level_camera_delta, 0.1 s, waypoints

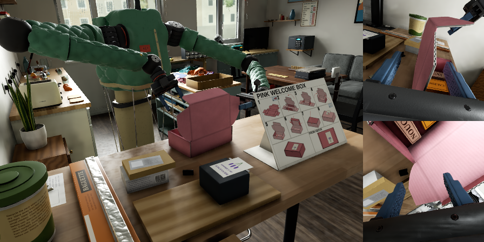R -41 316 1034, 48 75 -46, 87 -34 35, 66. L 217 353 1094, -80 0 -60, -60 0 80, 73. Base. Camera 526, -2 36 93, 100 5 0

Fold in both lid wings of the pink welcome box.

R473489465510513480530 L538496527497500498507 B500500500
